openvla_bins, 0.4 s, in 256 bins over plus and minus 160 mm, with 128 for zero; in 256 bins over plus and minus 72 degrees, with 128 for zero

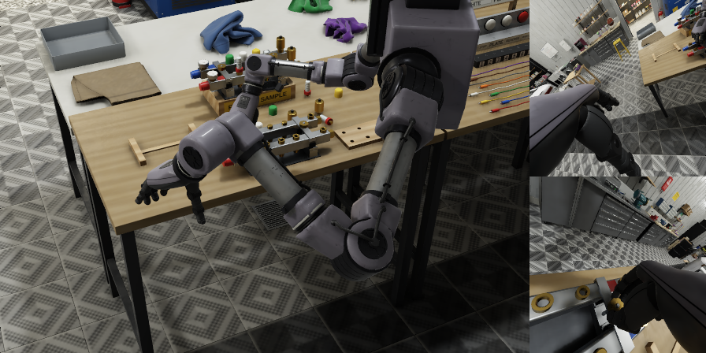R -51 -123 2188, 1 79 61, -44 55 -71, 20, tips 15 29 124, 22 63 125, 5 65 125, -11 40 61, -27 38 56. L -167 57 1360, 1 79 62, 76 40 -52, 96, tips 15 12 123, 26 -105 124, 5 -106 125, -16 -106 122, -40 -102 103. Base. Camera 1335, -1 -79 -61

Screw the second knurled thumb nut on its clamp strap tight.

127 128 128 129 184 172 14 128 128 128 128 128 128 128 128 128 128 129 125 128 129 125 128 128 128 128 128 128 255 128 128 128 128 128 128 128 128 128 128 128 128 128 128 128 128 128 128
